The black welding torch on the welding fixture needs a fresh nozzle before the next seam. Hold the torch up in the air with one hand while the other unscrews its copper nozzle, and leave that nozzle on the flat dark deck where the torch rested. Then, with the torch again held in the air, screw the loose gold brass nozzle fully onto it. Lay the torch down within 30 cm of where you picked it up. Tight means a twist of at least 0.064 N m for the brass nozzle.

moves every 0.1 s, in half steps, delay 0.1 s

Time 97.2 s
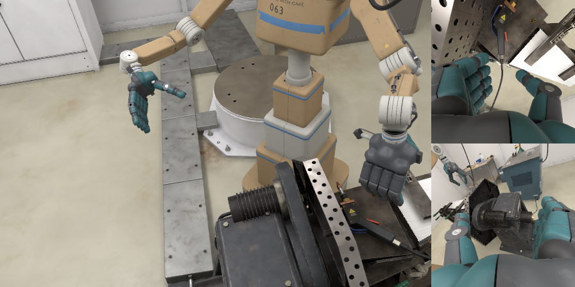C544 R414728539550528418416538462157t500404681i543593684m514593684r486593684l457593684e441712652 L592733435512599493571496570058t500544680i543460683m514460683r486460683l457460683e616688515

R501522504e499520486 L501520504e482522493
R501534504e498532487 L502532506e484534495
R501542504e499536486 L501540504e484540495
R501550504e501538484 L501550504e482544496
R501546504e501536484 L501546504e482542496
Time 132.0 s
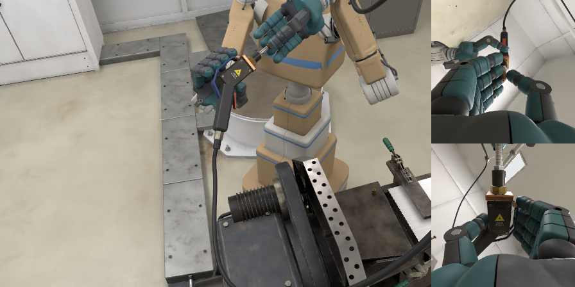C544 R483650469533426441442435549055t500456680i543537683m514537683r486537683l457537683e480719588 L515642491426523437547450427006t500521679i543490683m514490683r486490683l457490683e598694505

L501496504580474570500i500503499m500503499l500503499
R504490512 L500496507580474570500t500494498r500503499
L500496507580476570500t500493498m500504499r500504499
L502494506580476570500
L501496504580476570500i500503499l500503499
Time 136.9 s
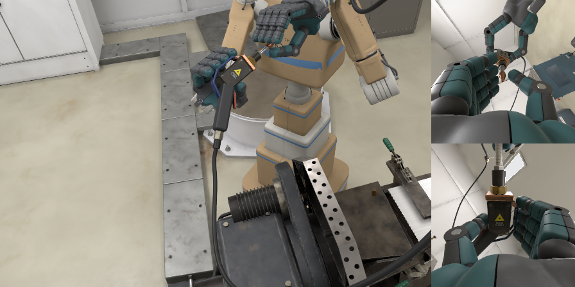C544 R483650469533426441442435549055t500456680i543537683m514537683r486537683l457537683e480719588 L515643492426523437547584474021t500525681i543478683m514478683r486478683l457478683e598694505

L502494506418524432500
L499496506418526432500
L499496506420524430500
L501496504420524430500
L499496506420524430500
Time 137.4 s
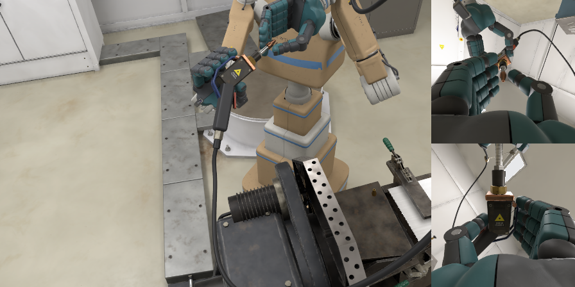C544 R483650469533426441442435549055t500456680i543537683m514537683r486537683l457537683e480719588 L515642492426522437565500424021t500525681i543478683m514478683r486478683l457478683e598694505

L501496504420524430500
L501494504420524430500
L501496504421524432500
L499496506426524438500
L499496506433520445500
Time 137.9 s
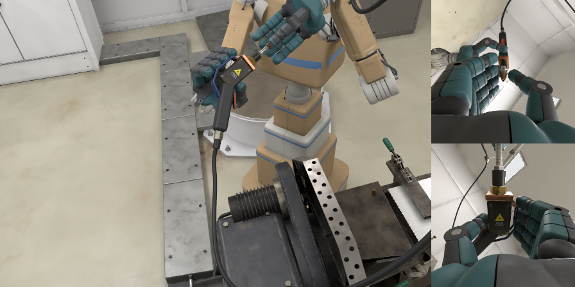C544 R483650469533426441442435549055t500456680i543537683m514537683r486537683l457537683e480719588 L515642492426523437519417448021t500525681i543478683m514478683r486478683l457478683e598694505

L501496504449516456500
L499496506464510469500t500497500i500503500m500503500r500503500l500503500
L500494507481506484500t500495500i500505500m500505500r500505500l500505500
Lt500495500
L501496504t500495500i500505500m500505500r500505500l500505500
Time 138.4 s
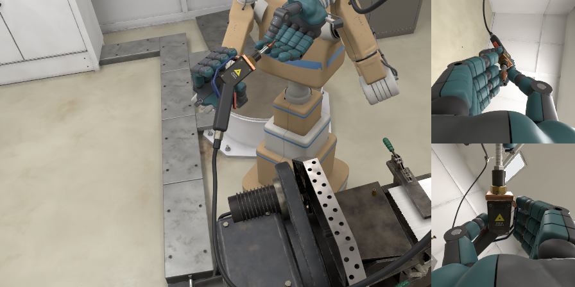C544 R483650469533426441442435549055t500456680i543537683m514537683r486537683l457537683e480719588 L515642492426522437487403481016t500523681i543481683m514481683r486481683l457481683e598694505

Lt500494500i500505500m500505500r500505500l500505500
Lt500499500i500505500m500505500r500505500l500505500
Lt500501500i500505500m500505500r500505500l500505500
Li500505500m500505500r500500501l500505500
Li500505500m500505500r500499500l500505500
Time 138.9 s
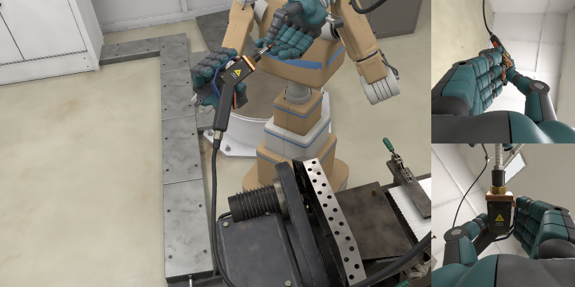C544 R483650469533426441442435549055t500456680i543537683m514537683r486537683l457537683e480719588 L515642492426522437487403481007t500521681i543488684m514488684r486488684l457488684e599694505

Lt500496499i500500499m500500499r500500499l500500499
Lt500491497i500501499m500501499r500501499l500501499
Lt500488496i500502499m500502499r500502499l500502499
Lt500488496i500503499m500503499r500503499l500503499
hold
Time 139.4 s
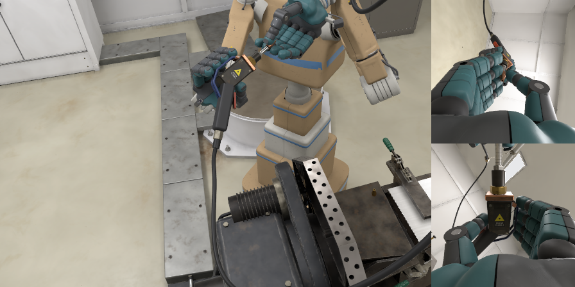C544 R483650469533426441443435549055t500456680i543537683m514537683r486537683l457537683e480719588 L515642492426522437487403481004t500518680i543489683m514489683r486489683l457489683e599695505

Lt500491497i500504499m500504499r500504499l500504499
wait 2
R506490511496500498500 L499494506516494515500m500504498r500504498
L499494506537488532500
L499496506557482549500
L499496506571478561500
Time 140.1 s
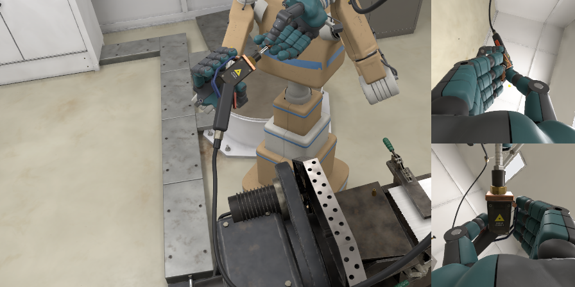C544 R483650469532426441442435549055t500456680i543537683m514537683r486537683l457537683e480719588 L515642492426522437511411456003t500518680i543489683m514489683r486489683l457489683e598694505

L499494506578476566500
L499494506580476570500
L501496504580474570500
L501496504580474570500
L499496506580476570500
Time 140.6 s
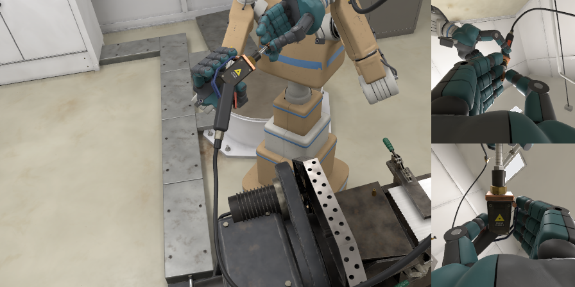C544 R483650469533426441442435549055t500456680i543537683m514537683r486537683l457537683e480719588 L515642492426523437563489423003t500518680i543489683m514489683r486489683l457489683e597694505

L499496506580476570500
L501496504579476568500
L501496504579474568500
L499496506580474570500
L499496506580476570500
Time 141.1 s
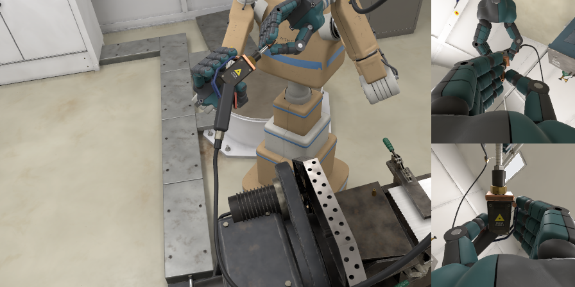C544 R483650469532426441442435549055t500456680i543537683m514537683r486537683l457537683e480719588 L515642492426522437553578466003t500518680i543489683m514489683r486489683l457489683e598694505

L499496506580476570500
L502496506580474570500
L500496507580476570500
R503492510 L499496506580476570500
L501496504580476570500
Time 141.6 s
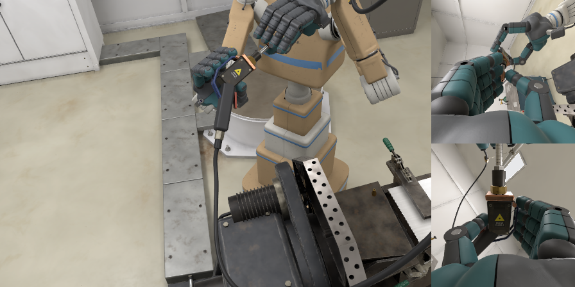C544 R483650469532426441442435549055t500456680i543537683m514537683r486537683l457537683e480720588 L515642492426522437490590543003t500518680i543489683m514489683r486489683l457489683e599694505

L501496504579476568500
L501496504579476568500
L499496506579476568500
L500496507574476564500
L502496506565480556500
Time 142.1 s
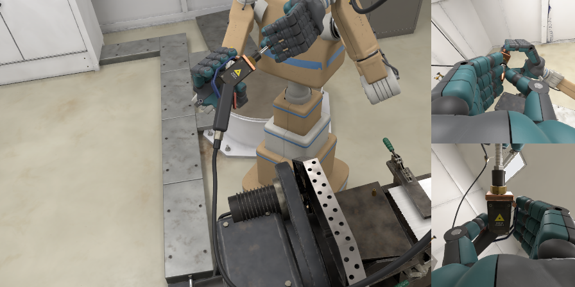C544 R483650469532426441442435549055t500456680i543537683m514537683r486537683l457537683e480719588 L515642492426522437438515577003t500518680i543489683m514489683r486489683l457489683e598694505

L501496504550486543500
L501496504537488532500
L503494508520494517500
L504494509
L504494509
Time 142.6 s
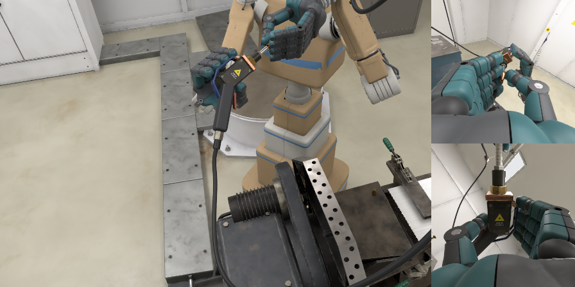C544 R483650469532426441442435549055t500456680i543537683m514537683r486537683l457537683e480719588 L515642492426522437433476571003t500518680i543489683m514489683r486489683l457489683e600694505

hold
R506492511496500501500
hold
hold
R503490510
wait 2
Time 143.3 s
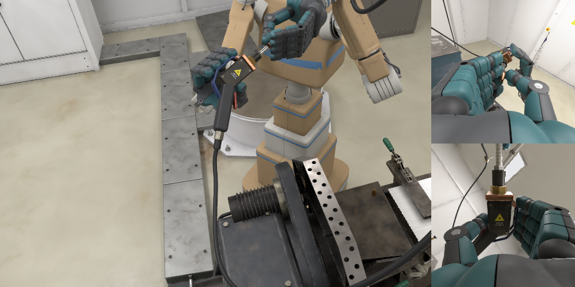C544 R483650469533426441442435549055t500456680i543537683m514537683r486537683l457537683e480719588 L516642492426522437433477571003t500518680i543489683m514489683r486489683l457489683e600693505

hold
hold
L511492514
L524490522500498500500t500493498i500502499m500503499r500503499l500502499
L540500520505496496500t500494498
R507490512 L549518508510494493500t500495498m500502499r500502499
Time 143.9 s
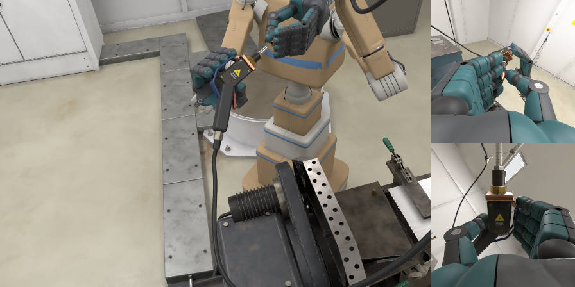C544 R483650469533426441442435549055t500456680i543537683m514537683r486537683l457537683e480719588 L521642495427524436432477569003t500518680i543489683m514489683r486489683l457489683e607690506

L550544483516490488500l500501499
L545566461520486483500i500501499
L541580449523482480500
L540588447526482481500t500496499
L541590449526482481500
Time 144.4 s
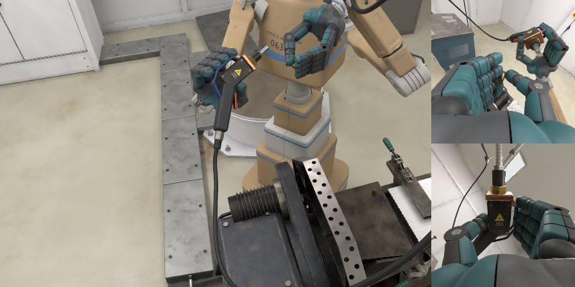C544 R483650469533426441442435549055t500456680i543537683m514537683r486537683l457537683e480719588 L533662483441546434420476555004t500518680i543489683m514489683r486489683l457489683e622692508

L545588453526484481500
L547590457526484481500
L549592458524486482500
L547594459522486483500
L547596462522486486500
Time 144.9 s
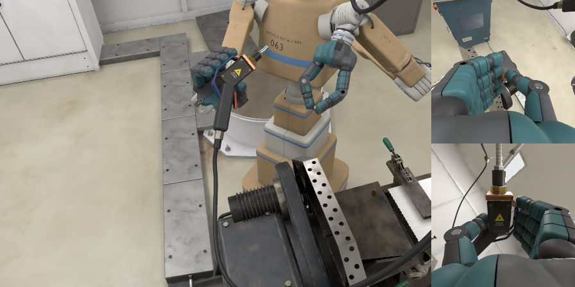C544 R483650469533426441442435549055t500456680i543537683m514537683r486537683l457537683e480719588 L546689470460569441410479537004t500519680i543489683m514489683r486489683l457489683e630700511

L545596466523488487500
L545596466522490489500
L545596466518490491500
L549600465518490494500
L550596467516490495500
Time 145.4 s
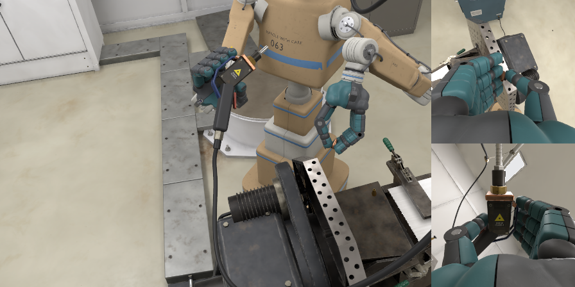C544 R483650469533426441442435549055t500456680i543537683m514537683r486537683l457537683e480719588 L558717459472584453405481524004t500519680i543489683m514489683r486489683l457489683e640709517

L554592469515488494500
L558590471517486492500
L565590473517482490500
L570586480519482486500
L576584488522480483500
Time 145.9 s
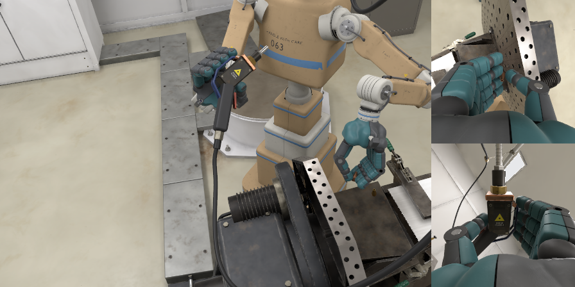C544 R483650469533426441442435549055t500456680i543537683m514537683r486537683l457537683e480719588 L575744450485593465401487508004t500519680i543489683m514489683r486489683l457489683e644717521

L574584499526480481500
L573584510527480479500
L564580522527482479500
L555578529527486482500
L540570530521490484500
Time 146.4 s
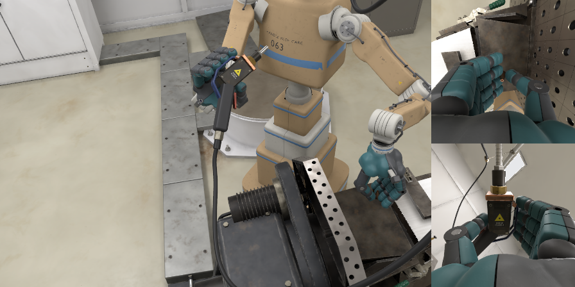C544 R483650469533426441442435549055t500456680i543537683m514537683r486537683l457537683e480719588 L594768453505599490401504490004t500519680i543489683m514489683r486489683l457489683e639727522

L532562529518492487500
L524548525511496492500
L517538520505498494500
L512526513504498495500
L507514510
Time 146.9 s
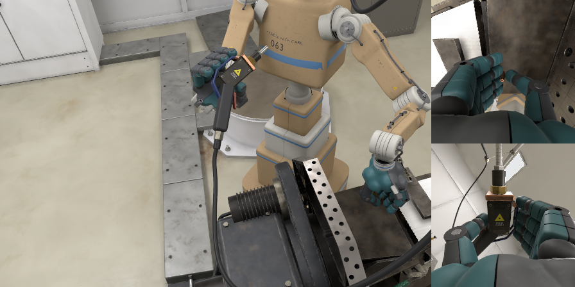C544 R483650469533426441442435549055t500456680i543537683m514537683r486537683l457537683e479719588 L600782458513599501402513487004t500519680i543489683m514489683r486489683l457489683e637735525

hold
hold
hold
L501496504
L501500504
L501504504
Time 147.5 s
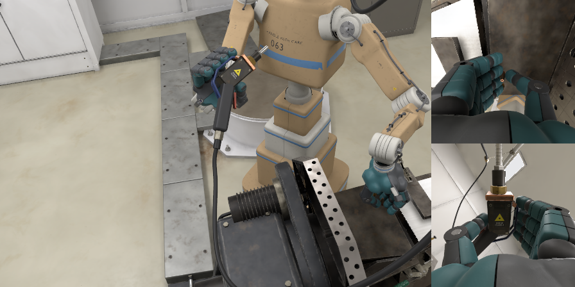C544 R483650469533426441442435549055t500456680i543537683m514537683r486537683l457537683e479719588 L600784458514599501402514487004t500519680i543489683m514489683r486489683l457489683e638735525

L502506503
L502506503
L502506503
L502506506
L502506506
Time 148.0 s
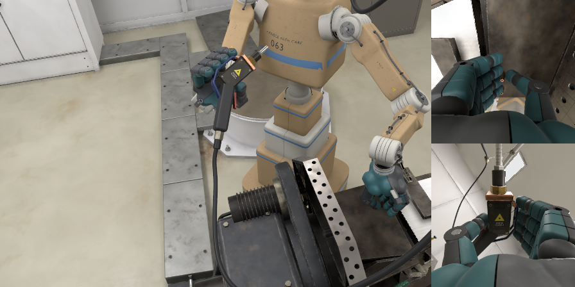C544 R483650469533426441442435549055t500456680i543537683m514537683r486537683l457537683e480719588 L601787458514599501402514487004t500519680i543489683m514489683r486489683l457489683e637737526

L502504503
L502504503
L502506503
L502506503
L502504503
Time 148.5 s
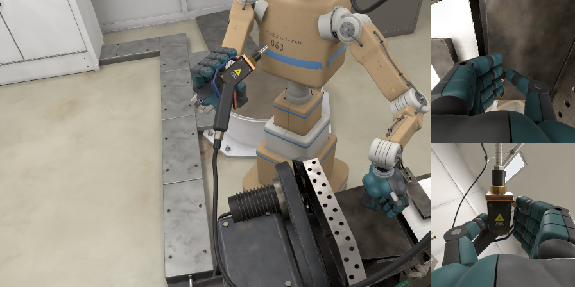C544 R483650469533426441442435549055t500456680i543537683m514537683r486537683l457537683e480719588 L601790458514599501402514487004t500519680i543489683m514489683r486489683l457489683e637738527

L501504504
L502506506
L502506506
L502506503
L502506503
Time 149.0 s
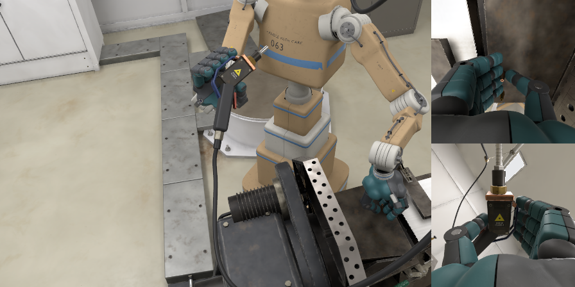C544 R483650469533426441442435549055t500456680i543537683m514537683r486537683l457537683e480719588 L602792458514599501402514487004t500519680i543489683m514489683r486489683l457489683e637739528

R502492509 L501496504
hold
hold
hold
R504490512
hold
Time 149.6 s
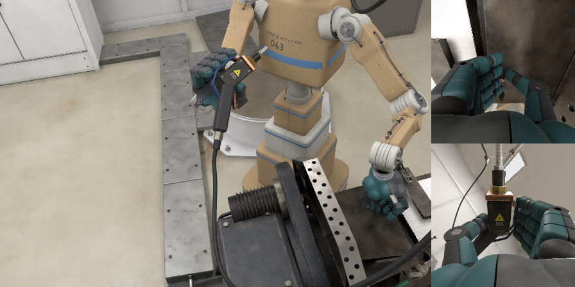C544 R482650469533426441442435549055t500456680i543537683m514537683r486537683l457537683e479719588 L602792458514599501402514487004t500518680i543489683m514489683r486489683l457489683e637739528

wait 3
Lt500497499
Lt500499500i500501500m500501500r500501500l500501500
Lt500501500i500499500m500499500r500499500l500499500
hold
L500496503t500502500i500498500m500498500r500498500l500498500
Lt500503500i500497500m500497500r500497500l500497500
Lt500505500i500496500m500496500r500496500l500496500
Lt500512500i500489500m500488500r500488500l500489500
Lt500514500i500489500m500486500r500486500l500489500
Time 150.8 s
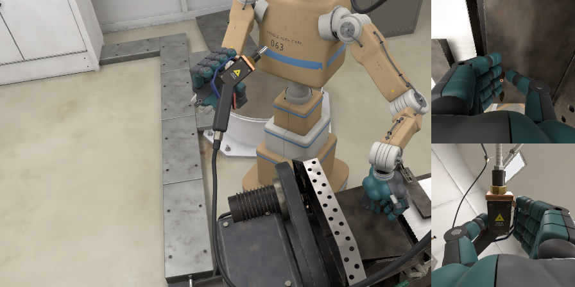C544 R482650469533426441442435549055t500456680i543537683m514537683r486537683l457537683e479719588 L602793458514599501402514487010t500521680i543485683m514485683r486485683l457485683e637739528

Lt500514500m500485499r500485499
Lt500511500m500489499r500489499
Lt500508500
hold
Lt500502500m500500501r500500501
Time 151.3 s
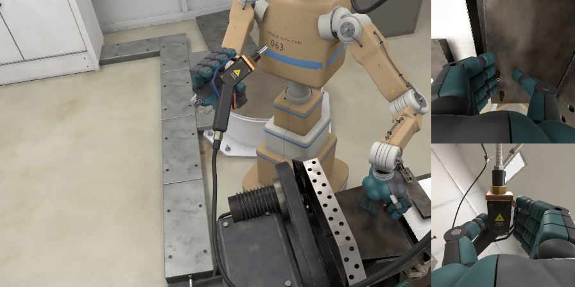C544 R482650469533426441442435549055t500456680i543537683m514537683r486537683l457537683e479719588 L602793458514599501402514487038t500536680i543471683m514471683r486471683l457472683e637739528

Lm500502500r500502500
Lt500498500m500503500r500503500
Lt500497500m500502500r500502500
Lt500496500
Lt500496500
